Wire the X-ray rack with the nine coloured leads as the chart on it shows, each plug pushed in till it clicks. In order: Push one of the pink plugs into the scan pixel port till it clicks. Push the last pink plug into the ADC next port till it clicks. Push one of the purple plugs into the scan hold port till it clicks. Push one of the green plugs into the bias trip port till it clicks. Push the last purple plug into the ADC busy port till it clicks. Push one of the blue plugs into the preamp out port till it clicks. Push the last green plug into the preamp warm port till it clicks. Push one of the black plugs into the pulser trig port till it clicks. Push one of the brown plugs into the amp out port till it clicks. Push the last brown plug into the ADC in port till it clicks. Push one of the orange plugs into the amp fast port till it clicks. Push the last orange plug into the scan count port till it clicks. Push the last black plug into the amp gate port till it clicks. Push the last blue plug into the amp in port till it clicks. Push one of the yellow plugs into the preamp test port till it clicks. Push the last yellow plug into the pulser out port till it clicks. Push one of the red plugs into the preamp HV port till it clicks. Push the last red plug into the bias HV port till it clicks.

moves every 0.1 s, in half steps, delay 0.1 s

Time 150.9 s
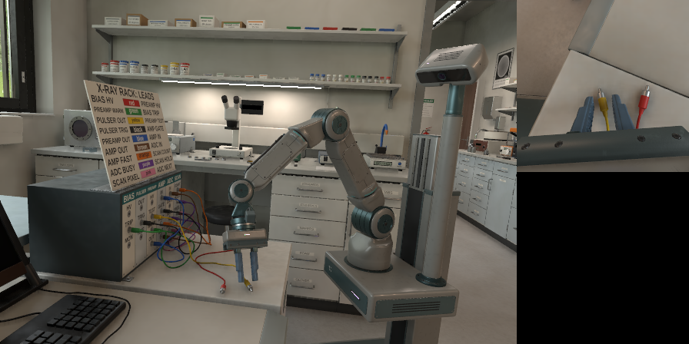C508 R500604468515590459406500466027e555499525

R500510500
hold
hold
R500500500500500500474
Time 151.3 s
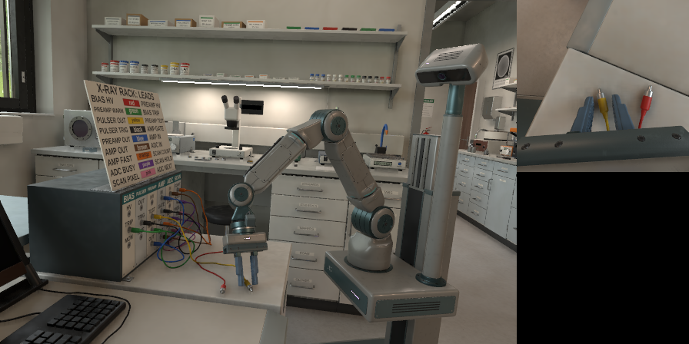C508 R500605468514590459406500466022e554499525

hold
hold
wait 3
R496478505500506500500
R490454511497516499500
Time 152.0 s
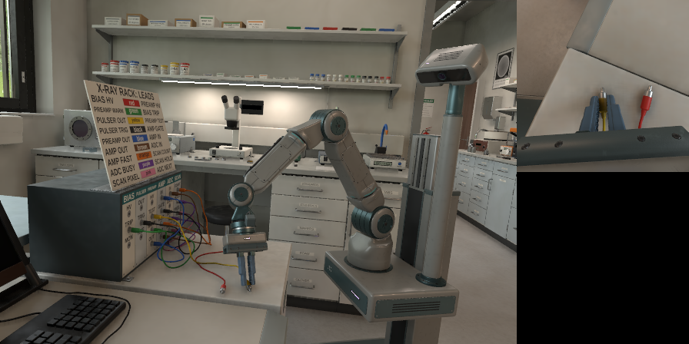C508 R499604468514590458405500467011e555499525

R476434518496534501500
R460432523494552499500
R444436524493562497500
R433442525492564498500
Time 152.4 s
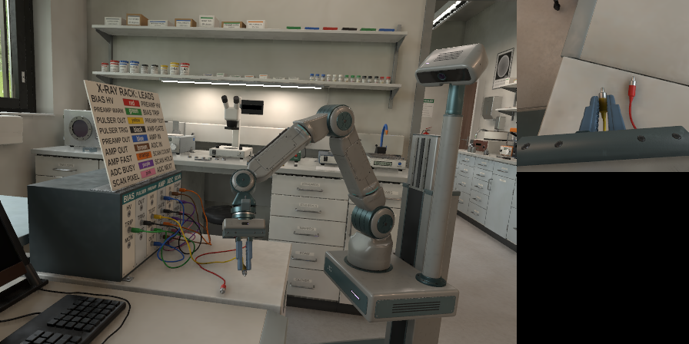C508 R494593472503589454400500493011e562494529

R424450526491564501500
R422452527492566503500
R424454526492566503500
R424454526493566504500
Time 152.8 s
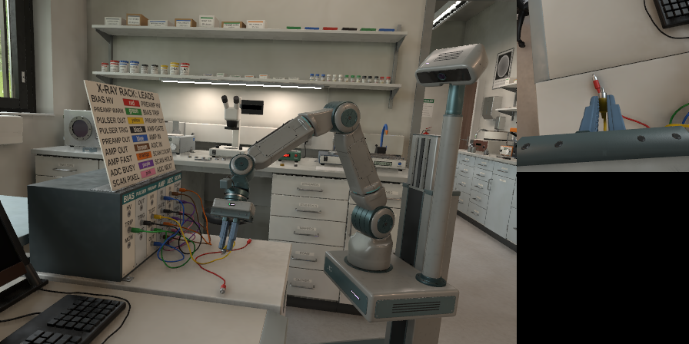C508 R479583477481586452407500537011e565492531

R422456527493564504500
R421456525493566504500
R419456526494566506500e507508460
R421456525497566507500
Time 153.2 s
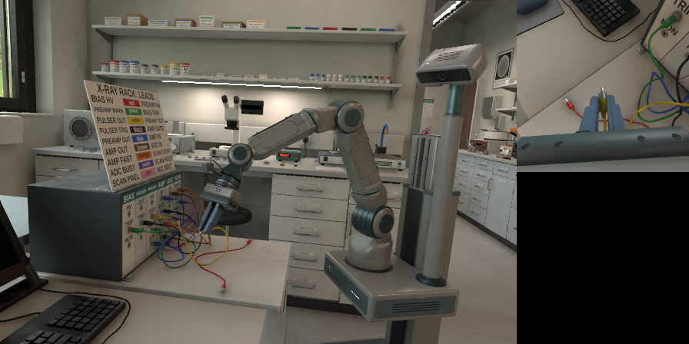C508 R461572483456582464437500578011e567492526

R424456526497566507500
R422458527497566507500
R420458528497566507500
R419462526498566508500
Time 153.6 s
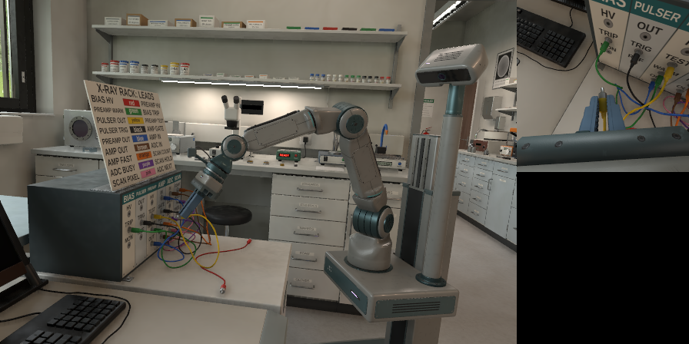C508 R446564489441580486477500597011e565498513

R419472526498560508500
R423490524500548507500
R441514519501528504500
R466532510
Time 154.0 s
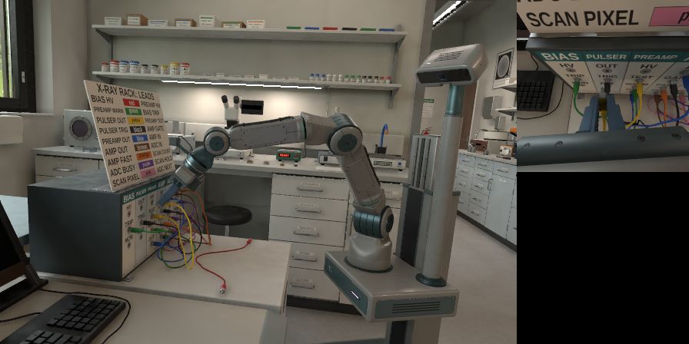C508 R431561493437577507510500599011e556509502

R486526504
R496512501500500500500
hold
hold
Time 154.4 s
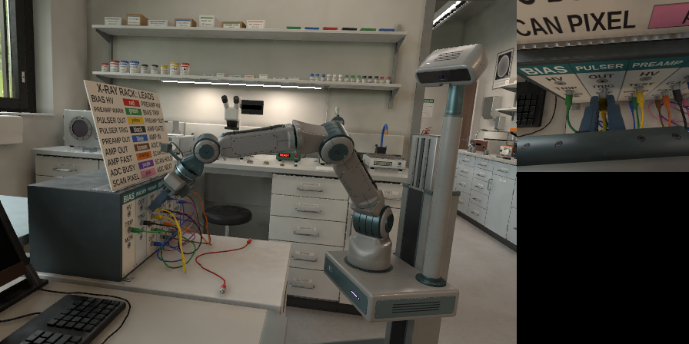C508 R429564494436577507511500599011e554511501

hold
hold
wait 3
R492500503
R485498503
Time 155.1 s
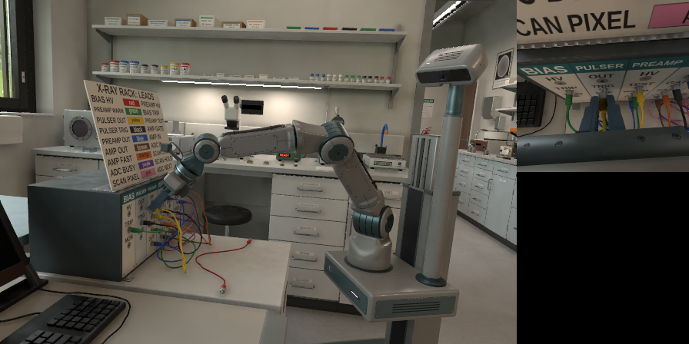C508 R429564494436577507511500599011e554511501

R481500503
R484500501
R484498501
R479498501
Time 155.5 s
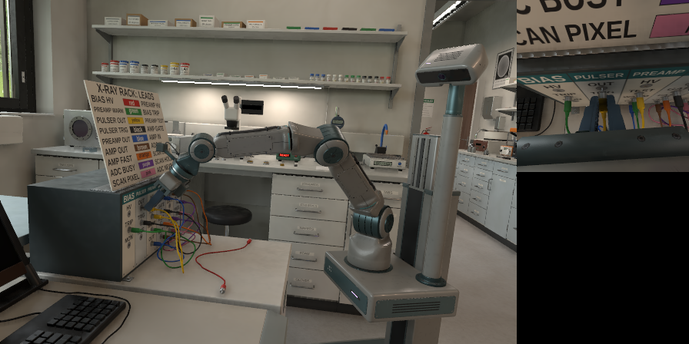C508 R426564495437577508511500599012e550514502

R475498502
R473498503
R479498504
hold
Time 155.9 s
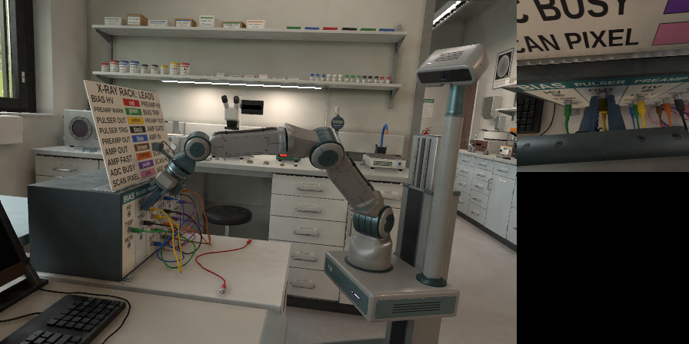C508 R424564495438578507512500599012e547516502

hold
R482500505
hold
R486500504
R492500503
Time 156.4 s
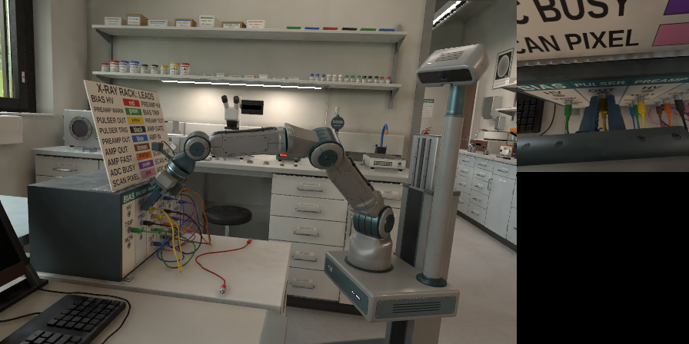C508 R424564495438578507511500599012e548515502

R497500502499500506515
R498500504501500504500
R498500504
R501500494
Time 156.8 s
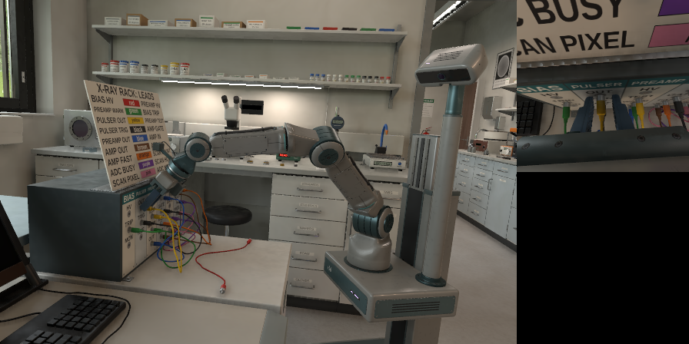C508 R423565496437577508512500599027e548515502

R514490496500500500500
R534472497499502496500
R560464508499514496500e550472485
R581478529499532496500
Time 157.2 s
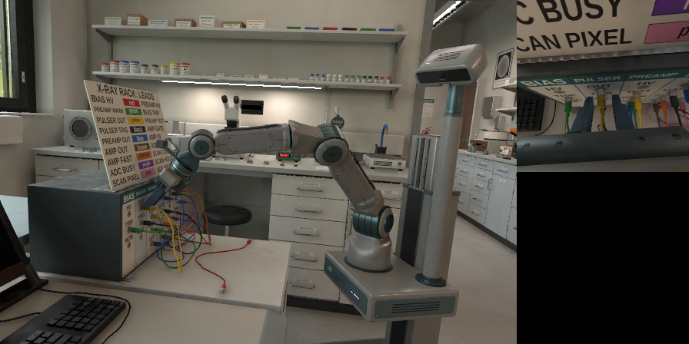C508 R430560495438578509515500599027e554511501

R593506552501548497500
R593526573500556500500
R589542583503558501500
R589548585502558499500
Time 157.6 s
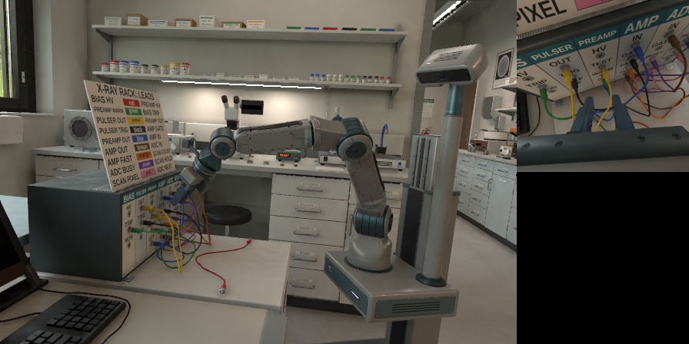C508 R450565509446578532552500586027e568508494

R589548585502558499500
R589550585500560500500e535528451
R588550584503560501500
R588548584502560499500
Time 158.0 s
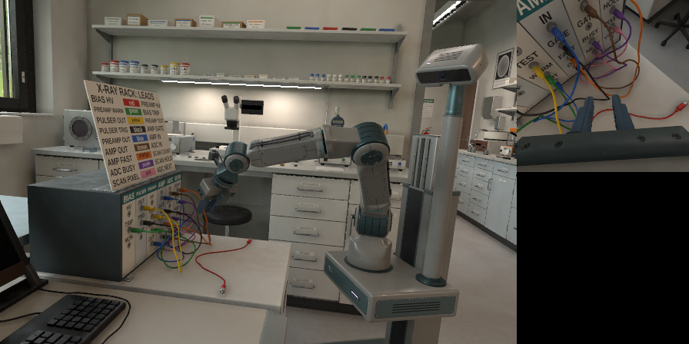C508 R466573524460578549578501563027e576512485

R589548585502558499500
R589548585502558499500
R588550581502558499500
R587550582502558499500
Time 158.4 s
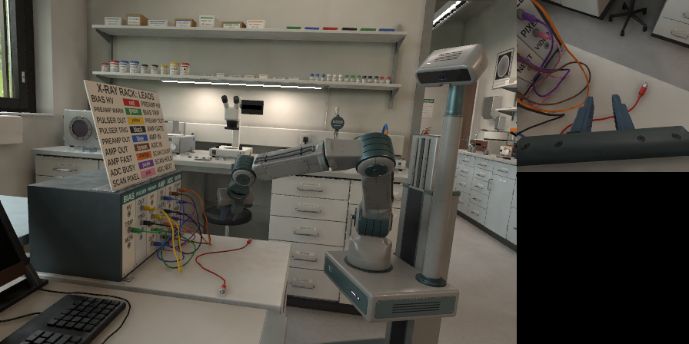C508 R484583540482578560596500528027e576518479

R578554576502556499500
R564560561502550499500
R544562543502536499500
R524558525500520500500
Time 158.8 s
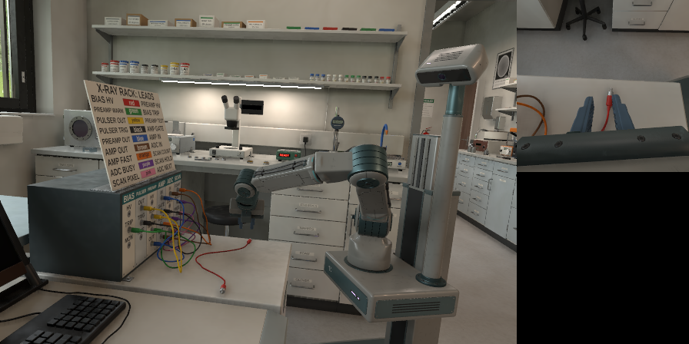C508 R497594553504577564600500494027e570526476

R508544512
R499522503
hold
hold
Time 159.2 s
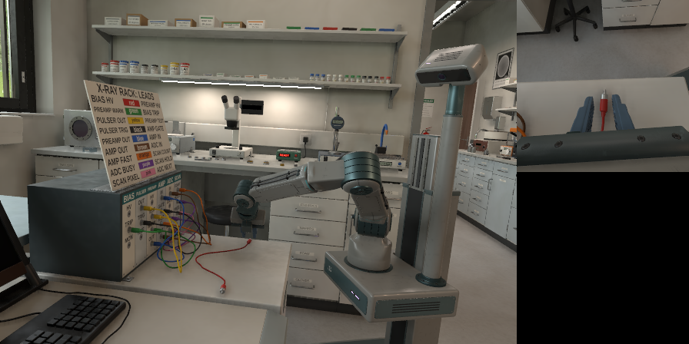C508 R498600554506577563600500491027e568528475

hold
R501508504497500499500
R500518507494500499500
R500524507
R499522503
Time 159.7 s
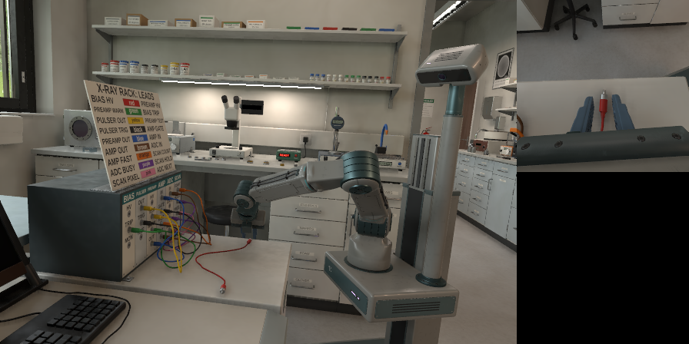C508 R498603555506579561600499491027e566527476

R500516500498500501500
R500510500498500501473
hold
hold
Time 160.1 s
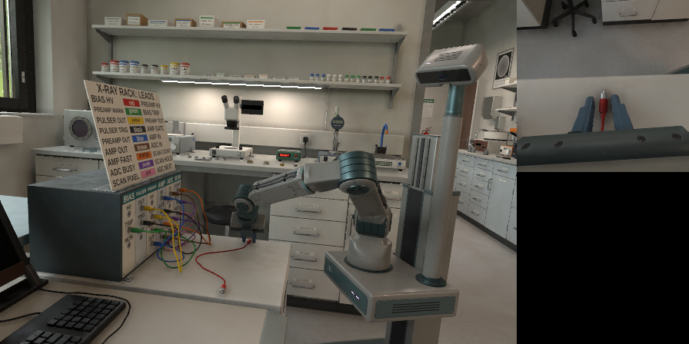C508 R498605555506579561600500491012e566528476

hold
R499498498
R498476494500494500500
R493450485500486500500
R475428473500470500500
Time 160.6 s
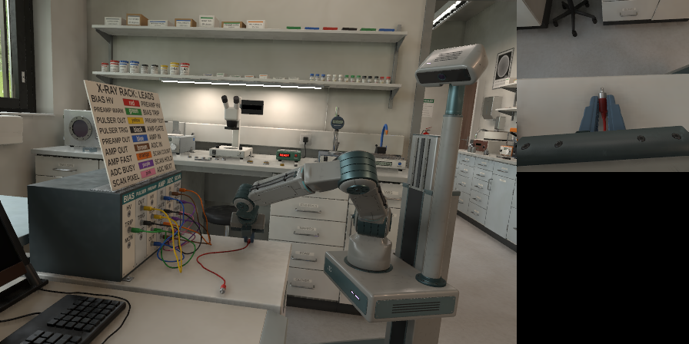C508 R498602554504579561600500494012e568525477

R453422457500454500500
R429422446500442500500
R415428439498438501500
R406432437498436501500
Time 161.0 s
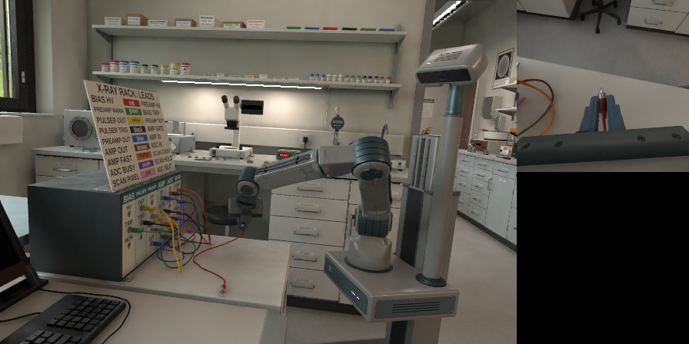C508 R487587546485579559597500526011e576515482

R405434435498436501500
R404434436500434500500e494458547
R403434434500434500500e484460553
R404434433498434501500
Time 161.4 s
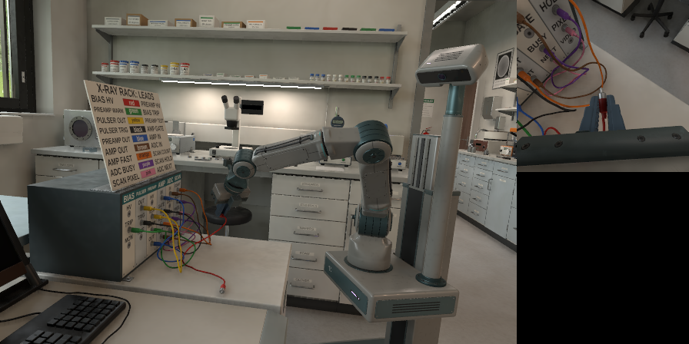C508 R465572531459580544572499569011e575506491

R404436433498436501500
R402440433498436501500
R400448431498436501500
R406468440498442501500
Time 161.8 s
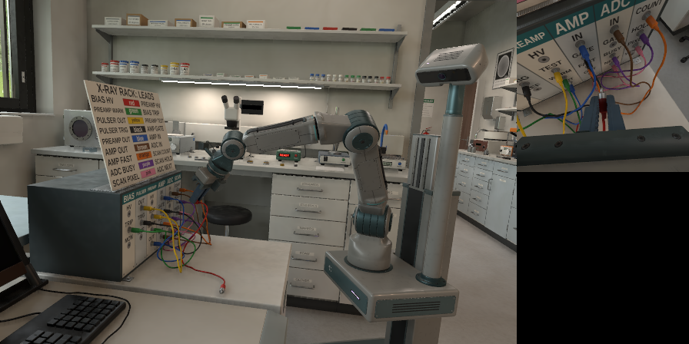C508 R446560518444580522535499594011e566501504

R417494449498454501500
R439526468498472501500
R462542486
R484534498
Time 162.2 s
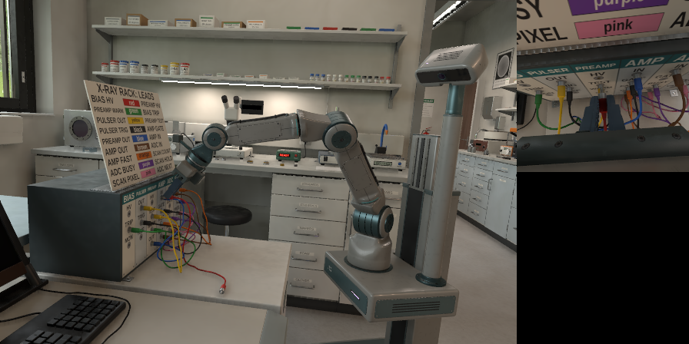C508 R432563511440580508514500599011e556505509

hold
hold
hold
hold
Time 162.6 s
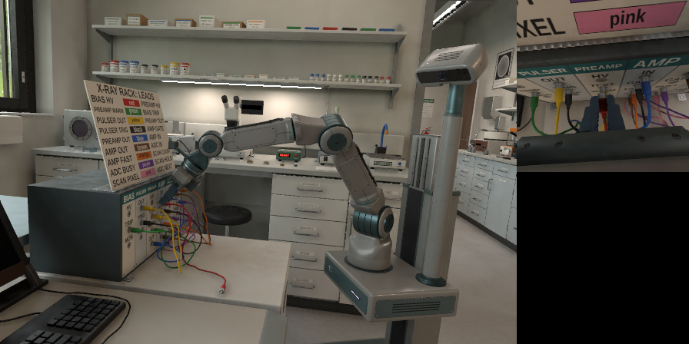C508 R432564511440580508514500599011e555505509

R491500501500504500500
R482500502501508502500
R479502501
R483500504
R483500504498500501500
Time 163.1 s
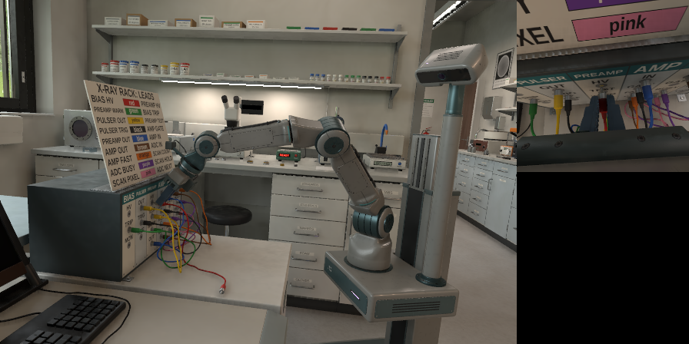C508 R429564511440579511517499598011e552508508

R481498503
R476498506
R471500507
R473500506
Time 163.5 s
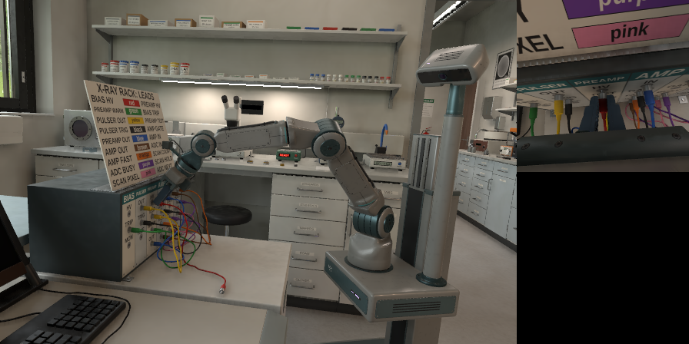C508 R427564511441580510517500599012e549510509

R480500506
hold
hold
R491500504
R497502502502502506515
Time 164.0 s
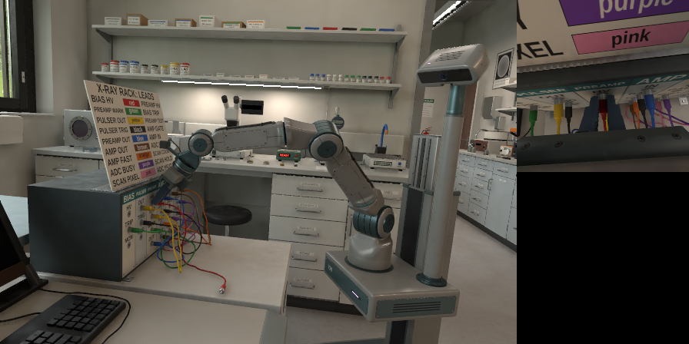C508 R426564511442581510517500599012e549510509

hold
R497502502
R502500499
R505496497500498500500
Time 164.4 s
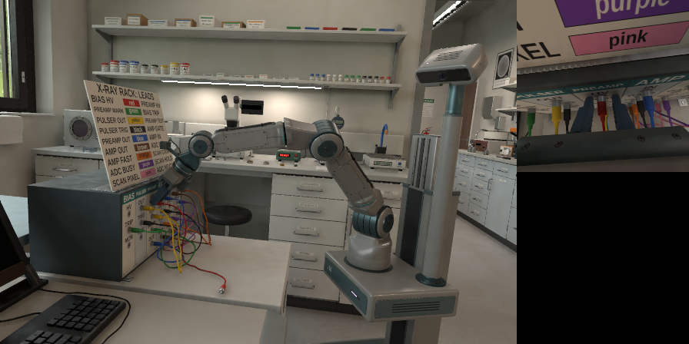C508 R426565512440579511518500598027e549510508

R522482493499498498500
R542468487499494496500
R567472471499474496500
R582490457501454497500
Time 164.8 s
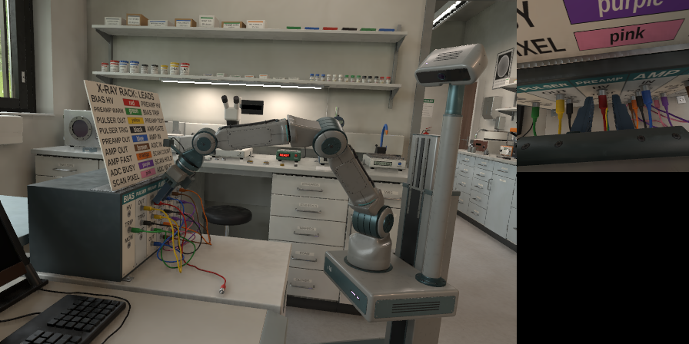C508 R433560509441580507511500599027e556504510

R586518442500440500500
R585540433500436500500
R580552429499434498500e530466554
R580552429499434498500
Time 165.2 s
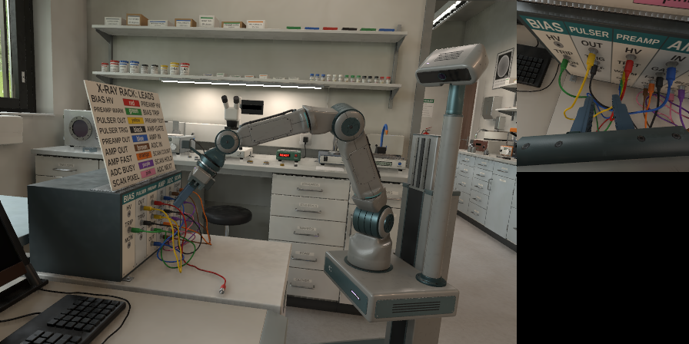C508 R448566498443580485474500597027e567494522

R580554429500434500500
R580556429500434500500
R580556429500434500500
R579556427500432500500
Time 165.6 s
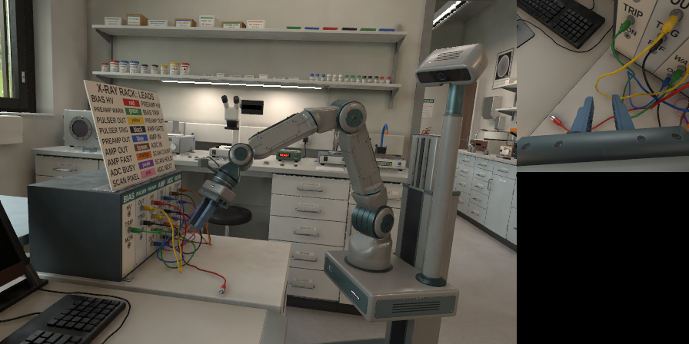C508 R466578481457581459430500572027e567491529

R577558431500432500500
R573560433500434500500
R561566444499440498500
R547566455499450498500
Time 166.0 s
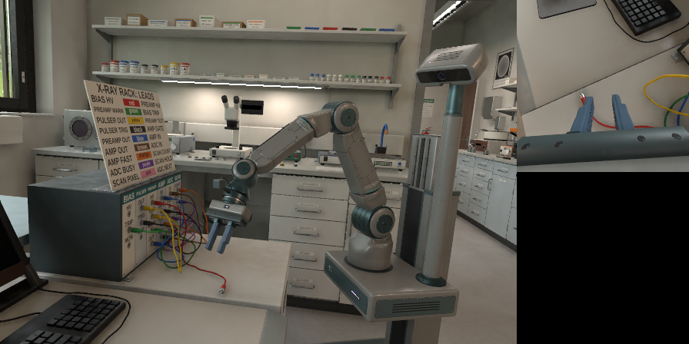C508 R479588469477581446408500539027e560494531

R525562472500468500500
R511550483
R501530494
hold
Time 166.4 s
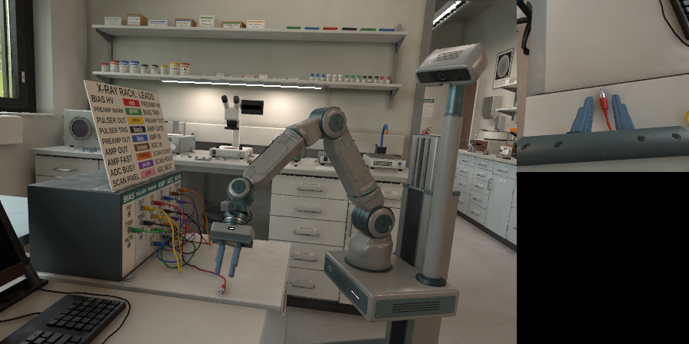C508 R484600464488581442402500521027e553499530

R500500500
hold
hold
R498510497
R497520495497500499500e488510493
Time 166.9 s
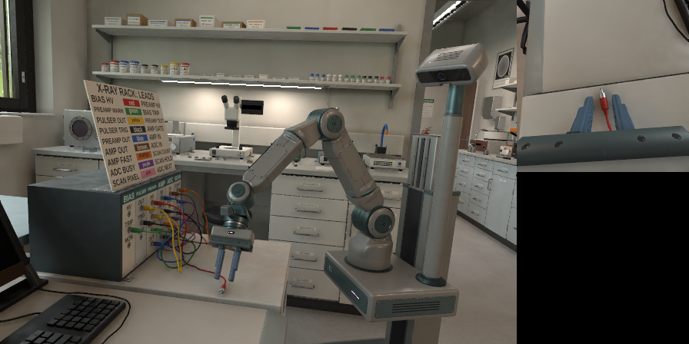C508 R484602463488581442402500521027e552499530

R498526494
R501524497
R500516500
R498510501500500500473
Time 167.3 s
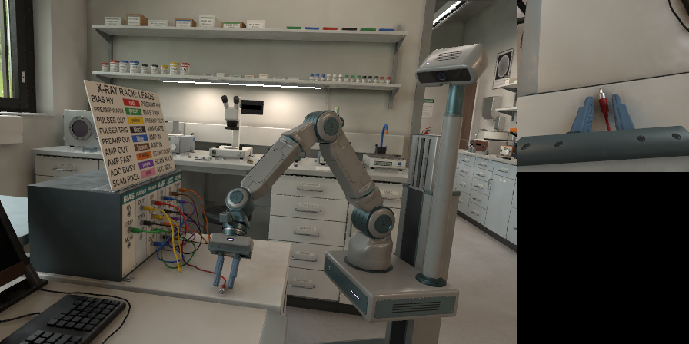C508 R483606463488580441402500521027e549501529

hold
hold
hold
R500496500
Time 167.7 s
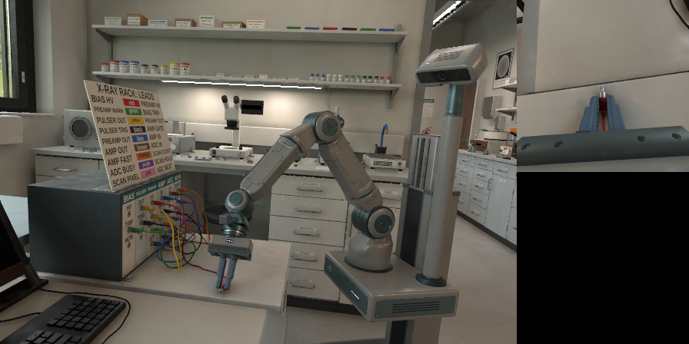C508 R483606463488580441402500521011e549501529

R501478504500504500500
R498456511500512500500
R484434515500530500500
R466426517500548500500
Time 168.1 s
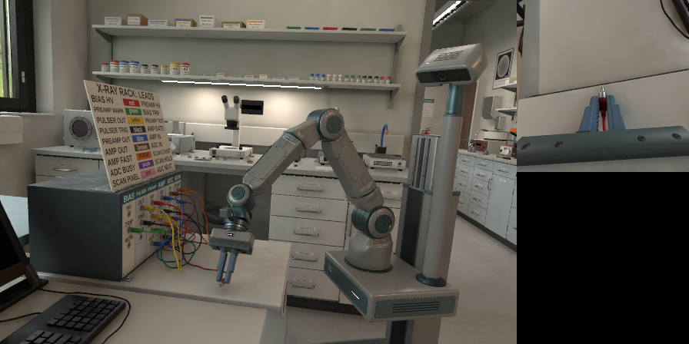C508 R482599465483580443405501530011e555497530

R444426517500558500500
R431430519500562500500
R420436516500564500500
R417438516500566500500
